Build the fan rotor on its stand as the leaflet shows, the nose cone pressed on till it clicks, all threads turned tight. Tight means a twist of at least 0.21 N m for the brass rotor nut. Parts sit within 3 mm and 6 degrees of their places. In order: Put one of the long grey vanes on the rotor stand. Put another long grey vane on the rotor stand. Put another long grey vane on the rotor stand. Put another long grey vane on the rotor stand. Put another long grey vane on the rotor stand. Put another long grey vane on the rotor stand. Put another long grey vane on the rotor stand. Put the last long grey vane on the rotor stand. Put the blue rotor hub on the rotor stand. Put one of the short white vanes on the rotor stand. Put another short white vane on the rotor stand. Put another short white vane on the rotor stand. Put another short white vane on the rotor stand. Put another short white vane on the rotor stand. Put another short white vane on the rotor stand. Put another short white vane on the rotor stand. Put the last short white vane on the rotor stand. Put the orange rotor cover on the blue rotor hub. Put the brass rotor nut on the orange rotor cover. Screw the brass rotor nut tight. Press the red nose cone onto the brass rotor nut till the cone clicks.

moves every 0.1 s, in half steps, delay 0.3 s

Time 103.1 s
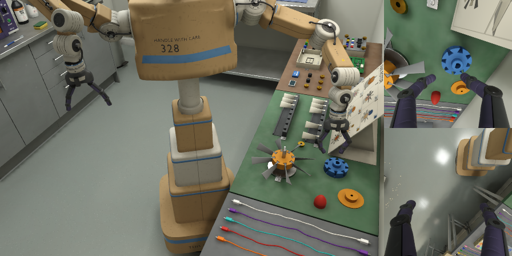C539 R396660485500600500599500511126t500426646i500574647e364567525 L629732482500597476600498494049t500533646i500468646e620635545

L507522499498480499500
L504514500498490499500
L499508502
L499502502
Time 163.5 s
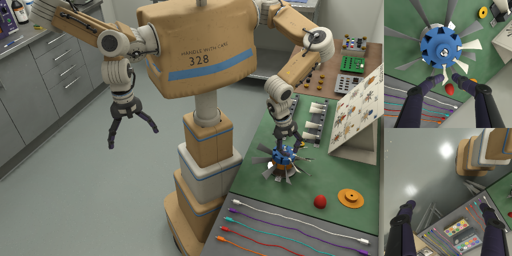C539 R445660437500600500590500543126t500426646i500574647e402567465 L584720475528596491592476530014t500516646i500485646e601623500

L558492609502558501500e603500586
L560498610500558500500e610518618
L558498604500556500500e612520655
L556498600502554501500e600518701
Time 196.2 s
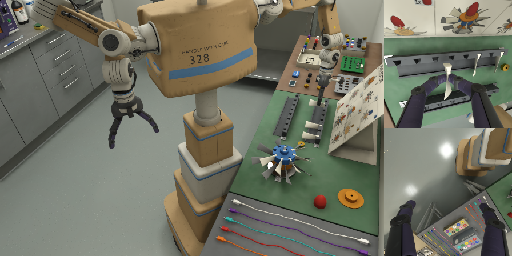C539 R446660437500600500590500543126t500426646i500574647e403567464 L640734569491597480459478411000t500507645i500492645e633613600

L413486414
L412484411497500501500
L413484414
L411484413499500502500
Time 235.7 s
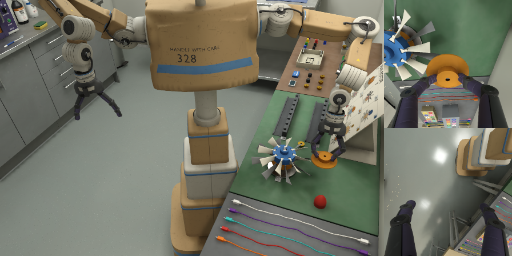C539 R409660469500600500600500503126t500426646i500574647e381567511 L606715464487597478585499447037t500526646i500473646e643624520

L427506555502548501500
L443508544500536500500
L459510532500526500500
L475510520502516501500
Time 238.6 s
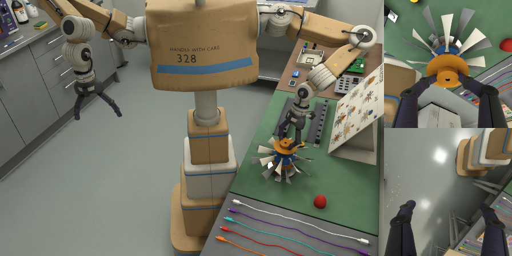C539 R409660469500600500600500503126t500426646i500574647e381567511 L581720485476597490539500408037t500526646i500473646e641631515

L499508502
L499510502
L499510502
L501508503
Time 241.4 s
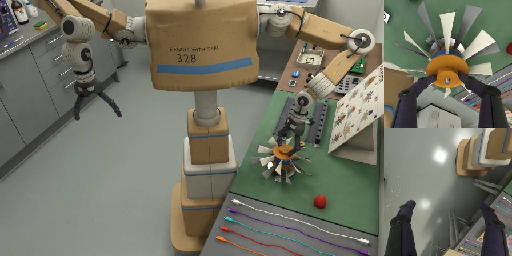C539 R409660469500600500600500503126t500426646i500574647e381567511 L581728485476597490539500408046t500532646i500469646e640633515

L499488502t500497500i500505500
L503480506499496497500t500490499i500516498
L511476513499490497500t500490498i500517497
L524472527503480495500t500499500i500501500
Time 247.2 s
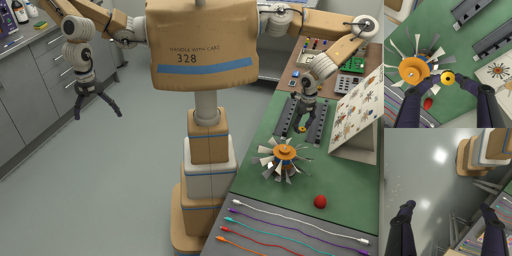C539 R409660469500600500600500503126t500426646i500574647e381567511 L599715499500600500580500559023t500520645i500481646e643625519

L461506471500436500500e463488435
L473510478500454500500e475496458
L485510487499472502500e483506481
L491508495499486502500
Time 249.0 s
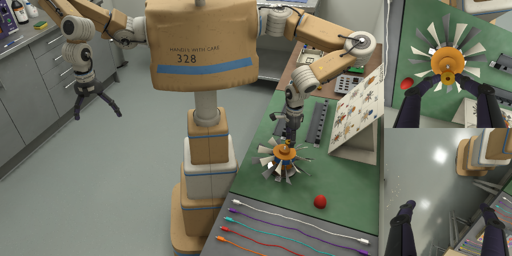C539 R409660469500600500600500503126t500426646i500574647e380567511 L583718485500600500504500600023t500520645i500481646e631626494

L489500503
L491500504
L495502504
L499506502
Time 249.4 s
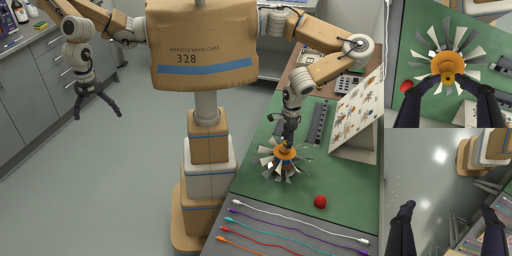C539 R409660469500600500600500503126t500426646i500574647e381567511 L581719485500600500504500600023t500520645i500481646e629628492

L500508500
L501508503
L501508503
L501506503
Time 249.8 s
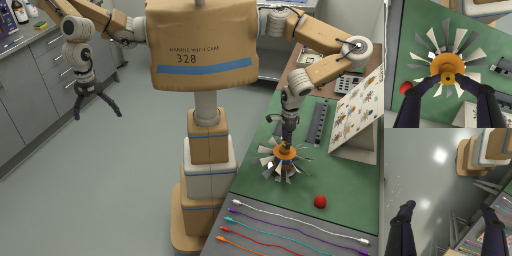C539 R409660469500600500600500503126t500426646i500574647e381567511 L580721485500600500504500600023t500520645i500481646e628629491

L499502502
hold
hold
L501500503500544500500
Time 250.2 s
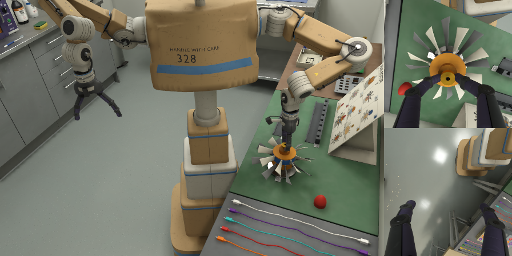C539 R409660469500600500600500503126t500426646i500574647e380567511 L580722485500600500504500600023t500520645i500481646e628630491

L501500503500590500500
L499500502500608500500
L499500502500610500500e495494493
L499500502500610500500
L499500502500610500500
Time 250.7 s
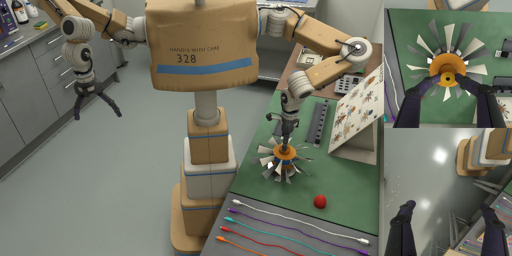C539 R409660469500600500600500503126t500426646i500574647e380567511 L580722485500600500553500585023t500520645i500481646e628630491

L501500503500608500500
L499500502500610500500e497494494
L499500502500610500500
L501500503500608500500
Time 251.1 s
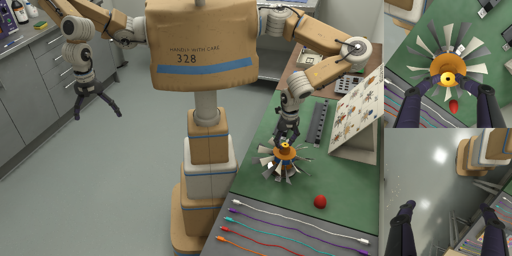C539 R409660469500600500600500503126t500426646i500574647e380567511 L580722485500600500595500530023t500520645i500481646e628629490

L501500503500610500500
L501500503500612500500
L501500503500612500500e493492492
L501500503500608500500
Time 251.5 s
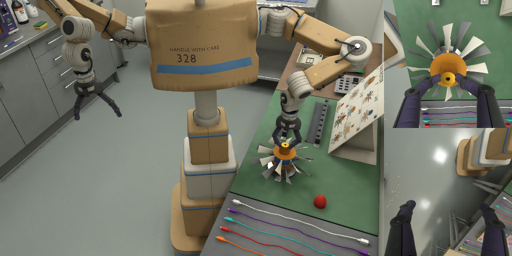C539 R409660469500600500600500503126t500426646i500574647e380567511 L580722485500600500583500444023t500520645i500481646e627628490

L501500503500606500500
L501500503500610500500
L501500503500612500500
L501500503500610500500
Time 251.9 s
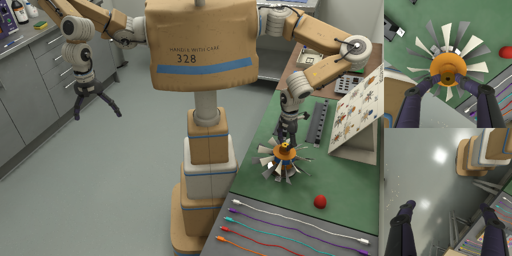C539 R408660469500600500600500503126t500426646i500574647e380567511 L580723485500600500516500401023t500520645i500481646e627627489

L501500503500610500500e497492494
L501500503500610500500
L501500503500610500500
L501500503500612500500
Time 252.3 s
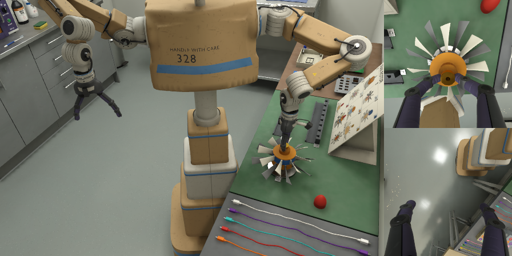C539 R409660469500600500600500503126t500426646i500574647e381567511 L580723485500600500447500415023t500520645i500481646e627627489

L501500503500610500500
L501500503500610500500
L501500503500610500500e499496497
L501500503499610502500
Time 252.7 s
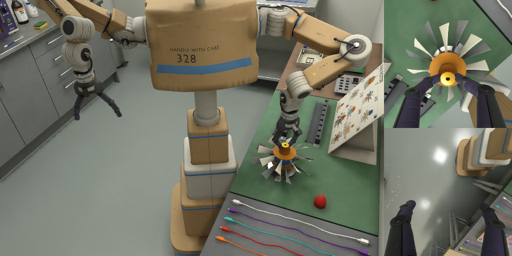C539 R409660469500600500600500503126t500426646i500574647e380567511 L580723485501600500401501489023t500520645i500481646e626626488

L501500503500610500500
L501500503500604500500e496494495
L501500503500566500500
L501500503500524500500
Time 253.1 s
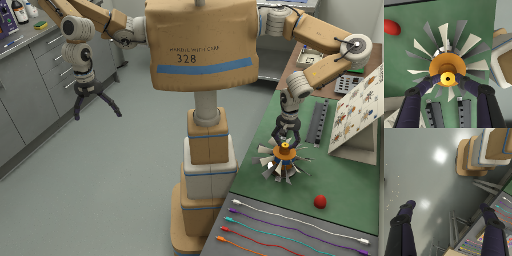C539 R409660469500600500600500503126t500426646i500574647e381567511 L580723485500600499417500555023t500520645i500481646e626625488

hold
hold
L501498503
hold
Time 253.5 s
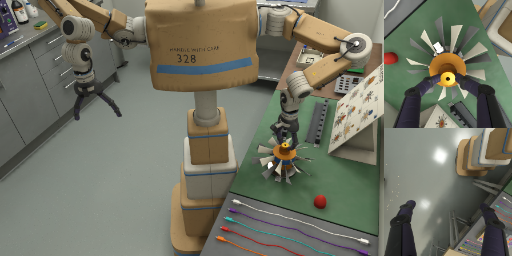C539 R408660469500600500600500503126t500426646i500574647e380567511 L580723485500600499445501583023t500520645i500481646e626625487

hold
hold
L501498503
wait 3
Lt500487496i500520493
Lt500494498i500510497
Lt500501500i500500501
Lt500502500i500498500
Lt500504500i500496500
Lt500504500
hold
Li500498500
Li500498500
L499498502500472500500t500501500
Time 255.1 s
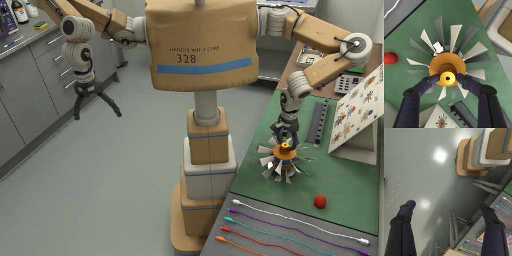C539 R409660469500600500600500503126t500426646i500574647e380567511 L580723485500600499445501583031t500524646i500477647e626624487

L499498502500428500500
L499498502500400500500
L501498503500392500500
L501496503500392500500e500500500
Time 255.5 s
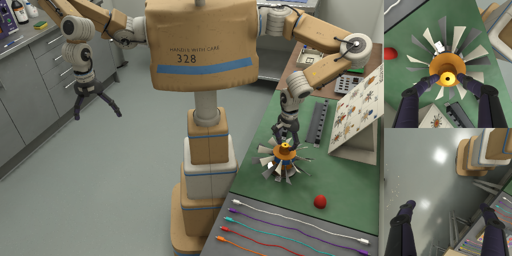C539 R409660469500600500600500503126t500426646i500574647e380567511 L580723485500600500433501574035t500526646i500475647e626625487

L499496502500392500500
L500496500500390500500
L502496501500392500500
L501498503498392499500e501500498
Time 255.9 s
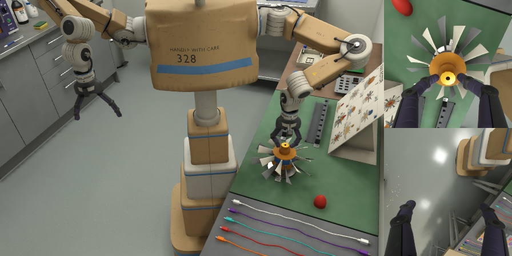C539 R409660469500600500600500503126t500426646i500574647e380567511 L580722485500600500400500492035t500526646i500474647e626626488

L499498502498392499500
L499498502500392500500
L501498503500392500500
L501498503500390500500
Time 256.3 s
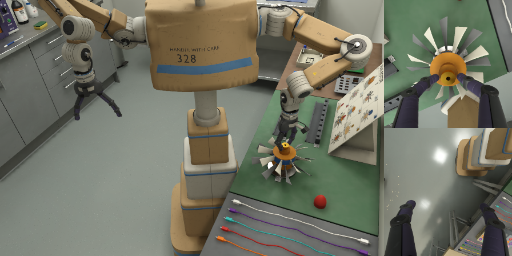C539 R409660469500600500600500503126t500426646i500574647e380567511 L580722485500600500430500429035t500526646i500474647e627626488

L501498503500392500500e500500500
L501498503500390500500
L499498502498394499500
L499498502498392499500
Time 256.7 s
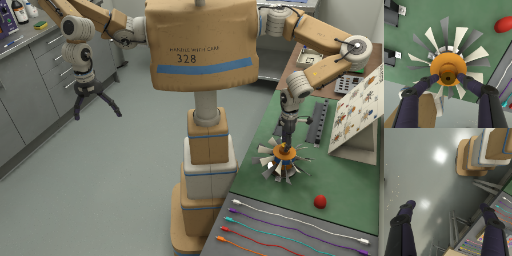C539 R409660469500600500600500503126t500426646i500574647e380567511 L580722485500600500514500401035t500526646i500474647e627627489

L499498502500392500500e503500499
L502498501500394500500
L502498501500392500500
L501496503500390500500
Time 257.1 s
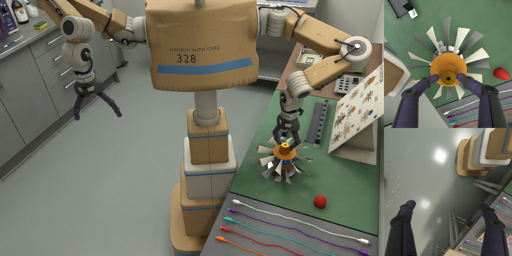C539 R409660469500600500600500503126t500426646i500574647e380567511 L580722485500600500581500442035t500526646i500474647e627628489

L501498503500392500500e500500500
L499498502500390500500
L499498502498390499500
L501498503498392499500
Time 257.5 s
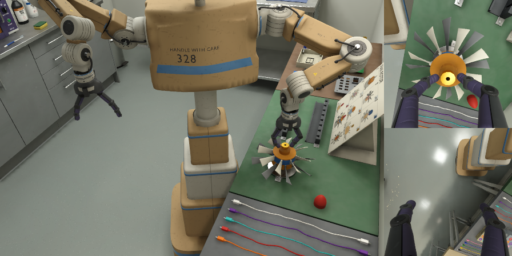C539 R409660469500600500600500503126t500426646i500574647e381567511 L580722485500600500598500519035t500526646i500474647e627629490

L501498503499392502500
L501498503499388502500e503496502
L501498503500390500500i500502500
L500496500500420500500t500496501i500505500
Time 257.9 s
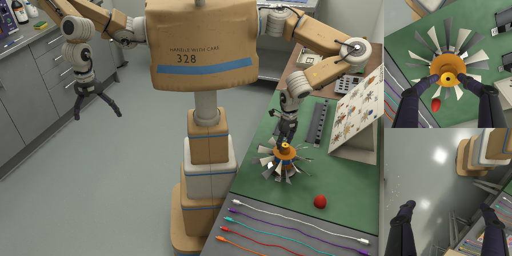C539 R409660469500600500600500503126t500426646i500574647e380567511 L580722485501600500563500578035t500526646i500474647e627630490

L499498502500462500500i500505500
L501498503t500495500i500505500
Lt500494500i500506500
Lt500494500i500501500
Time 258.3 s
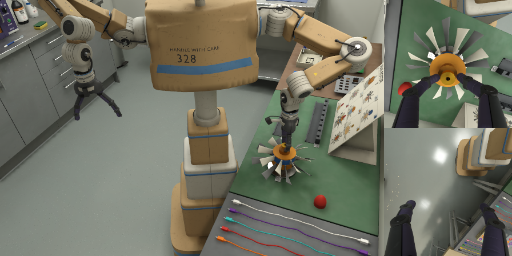C539 R409660469500600500600500503126t500426646i500574647e380567511 L580722485500600500500500600029t500524646i500478647e627630490

Lt500499499i500503499
Lt500494497i500511496
Lt500489495i500520492
Lt500486495i500523491
Lt500486495
L501498503500528500500
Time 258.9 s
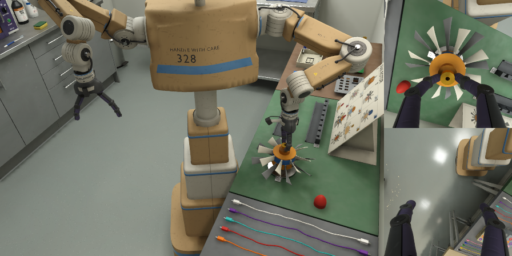C539 R409660469500600500600500503126t500426646i500574647e381567511 L580722485500600500500500600023t500520646i500480647e628630490

L501498503500572500500
L501496503500600500500
L501498503500608500500
L501498503500610500500e498492495
L501496503500612500500
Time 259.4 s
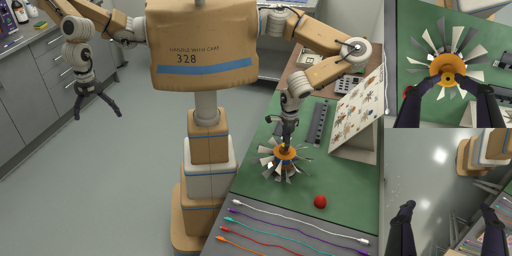C539 R409660469500600500600500503126t500426646i500574647e380567511 L580722485500600500534500594022t500519646i500481646e628630490

L499498502500608500500
L499498502500610500500
L501498503500612500500
L499498502500610500500e498492495
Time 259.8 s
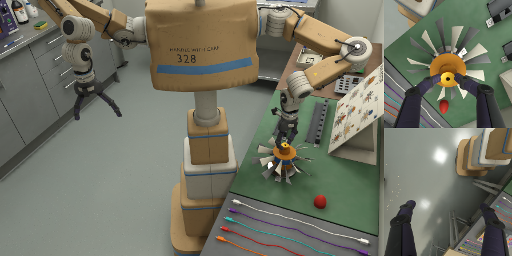C539 R409660469500600500600500503126t500426646i500574647e380567511 L580722485500600500592500540022t500519646i500481646e627629490

L499498502500608500500
L499498502500608500500
L499498502500610500500
L499498502500610500500
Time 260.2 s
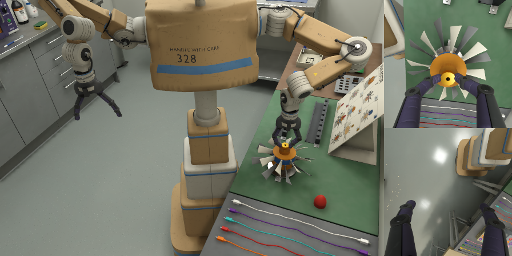C539 R409660469500600500600500503126t500426646i500574647e380567511 L580722485500600500592500460022t500520646i500481646e627628489

L499498502500610500500e498494495
L499498502500612500500
L501498503500610500500
L501498503500610500500
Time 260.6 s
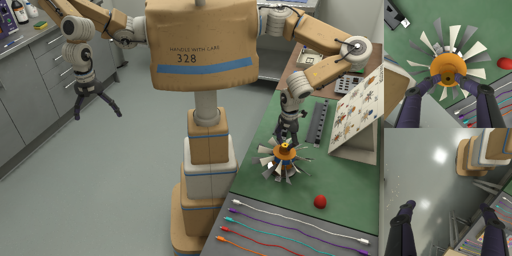C539 R409660469500600500600500503126t500426646i500574647e380567511 L580722485500600500543500410022t500520646i500481646e627628489

L499498502500612500500e497492494
L498498503500610500500
L501498503500610500500
L501498503500608500500
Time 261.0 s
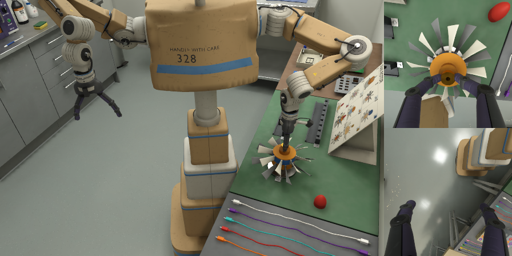C539 R409660469500600500600500503126t500426646i500574647e380567511 L580723485500600500454500411022t500520646i500481646e626627488

L501498503500610500500
L500498504500610500500e497490494
L501498503500610500500
L501498503500608500500
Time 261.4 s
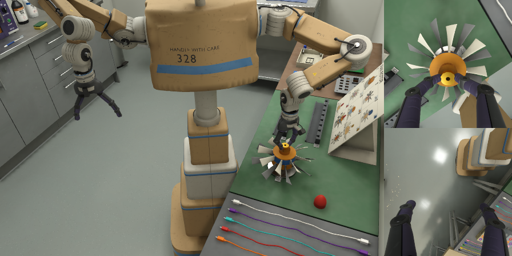C539 R409660469500600500600500503126t500426646i500574647e380567511 L580723485500600500404500474022t500520646i500481646e626626488

L501498503500610500500
L501498503500610500500
L501498503500582500500
L501498503500536500500
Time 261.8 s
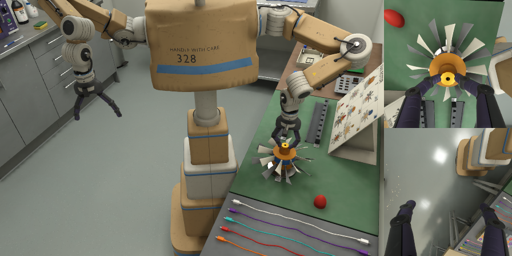C539 R409660469500600500600500503126t500426646i500574647e380567511 L580723485500600500410500543022t500520646i500481646e626625487

hold
hold
L501498503500500500500
Li500520492
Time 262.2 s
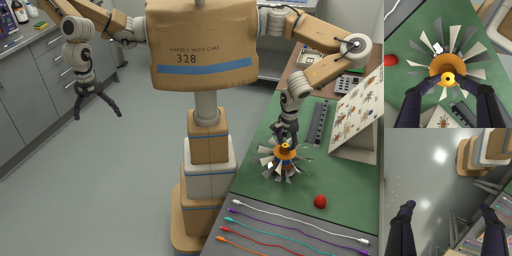C539 R409660469500600500600500503126t500426646i500574647e380567511 L580723485500600500448500585022t500519646i500481646e626625487

Lt500494498i500510497
Lt500501500i500500501
Lt500502500i500498500
Lt500504500i500496500
Lt500506500i500494499
hold
Li500497500
hold
L499496502500472500500
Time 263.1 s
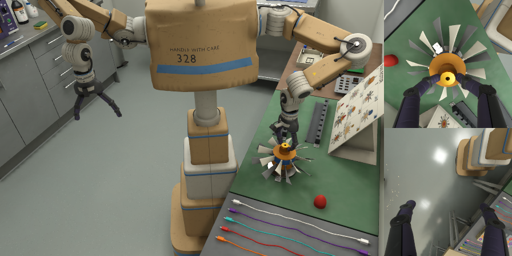C539 R409660469500600500600500503126t500426646i500574647e380567511 L580723485500600500448500585031t500524646i500477647e626625487

L499496502500428500500
L501498503500400500500e498500499
L501498503500392500500
L500498500500388500500
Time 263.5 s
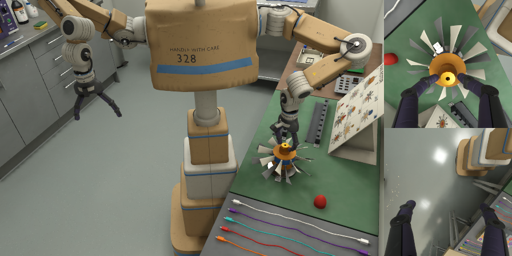C539 R409660469500600500600500503126t500426646i500574647e380567511 L580722485500600500441500581037t500527646i500474647e626625487

L501498503500390500500
L501498503498390499500e501500498
L501498503498390499500
L499498502500390500500
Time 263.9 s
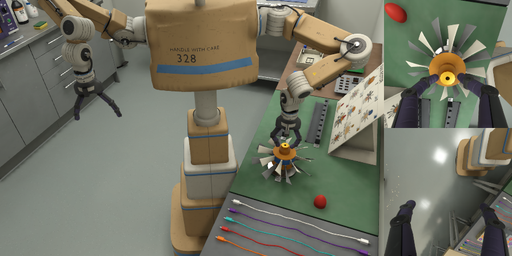C539 R409660469500600500600500503126t500426646i500574647e380567511 L580723485500600500400500506037t500527646i500474647e626626488

L499498502500390500500
L501498503500388500500
L502498501500390500500e500500500
L501498503500390500500
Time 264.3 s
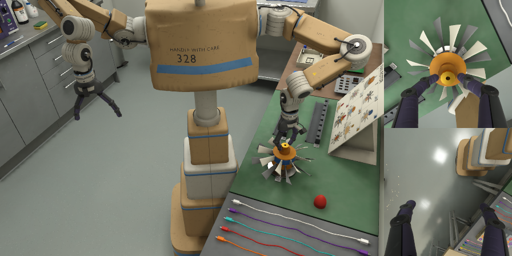C539 R409660469500600500600500503126t500426646i500574647e380567511 L580722485500600500421500439037t500527646i500474647e626626488

L499498502498388499500
L499498502498392499500
L501498503500392500500
L501498503500390500500e500500500
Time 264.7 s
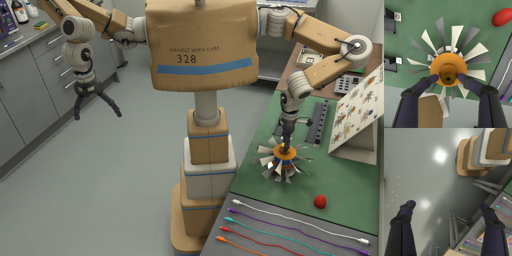C539 R409660469500600500600500503126t500426646i500574647e381567512 L580723485500600500502500400037t500527646i500474647e627628489

L502498501500388500500
L500496500500388500500
L499498502500390500500
L501498503500390500500e500500500
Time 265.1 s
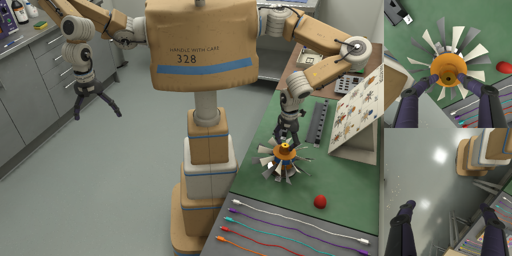C539 R409660469500600500600500503126t500426646i500574647e381567511 L580723485500600500567500425037t500527646i500474647e627628489

L501498503498392499500
L501498503498392499500
L501498503499390502500
L500496500499390502500
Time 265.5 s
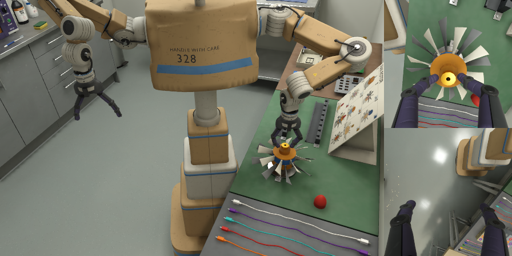C539 R409660469500600500600500503126t500426646i500574647e380567511 L580723485500600500600500499037t500527646i500474647e627629490

L501498503500392500500e497500498
L501498503500390500500
L499498502500390500500
L501498503500418500500
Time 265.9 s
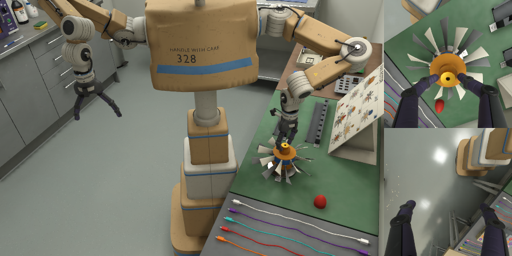C539 R409660469500600500600500503126t500426646i500574647e381567511 L580722485500600500561500579037t500527646i500474647e627630490

L501498503500462500500
hold
Lt500499500i500502500
Lt500495500i500505500
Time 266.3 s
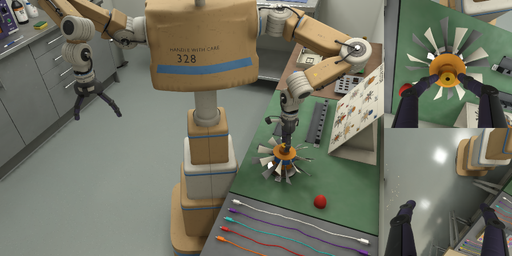C539 R409660469500600500600500503126t500426646i500574647e381567511 L580722485500600500502500600037t500527646i500474647e628630491

Li500505500
Lt500495500i500505500
Lt500495500i500505500
Lt500495500i500501500
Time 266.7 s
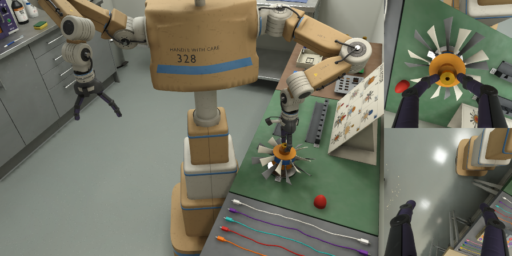C539 R409660469500600500600500503126t500426646i500574647e380567511 L580723485500600500498500600031t500524646i500476647e628631491

Lt500497499i500506498
Lt500493497i500514495
Lt500488495i500522492
L500498500500528500500t500487494i500522491
L501498503500572500500t500486495e498492495
L501496503500600500500i500521492
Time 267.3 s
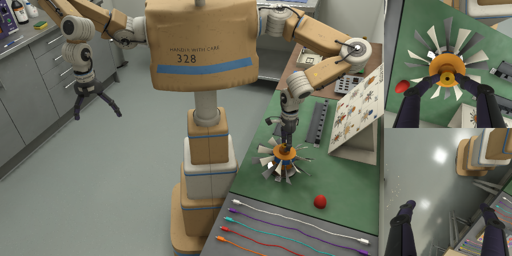C539 R409660469500600500600500503126t500426646i500574647e380567511 L580723485500600500498500600024t500520646i500479647e628631491

L501496503500608500500
L501498503500608500500
L501498503500612500500
L499496502500610500500e500494496
